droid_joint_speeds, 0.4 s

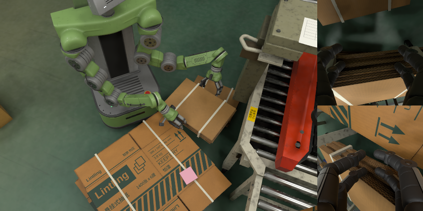R joints -45 19 -2 106 151 97 -16, 487 216 339, 46 48 -75, -68 -35 -65, 13, tips 18 -15 147, 18 14 147, -18 16 147, -18 -13 146. L joints 63 -21 78 56 138 156 -94, 332 494 338, 29 -24 -93, 88 46 16, 97, tips 18 57 147, 18 -57 147, -18 -57 147, -18 56 147. Torso joints 119. Camera 1046 -132 1671, -48 18 -86, 38 93 -2

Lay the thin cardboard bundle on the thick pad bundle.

[-0.36, 0.28, -0.08, -0.45, 0.05, -0.41, 0.29, 0.90, 0.000, 0.000, 0.000, 0.000, 0.000, 0.000, 0.000, -0.003, -0.001, 0.000, -0.004, 0.002, 0.43, 0.46, -0.25, -0.35, 0.05, -0.14, -0.15, 0.23, 0.000, 0.000, 0.000, 0.000, 0.000, 0.000, 0.000, 0.000, 0.000, 0.000, 0.000, 0.000, 0.002]
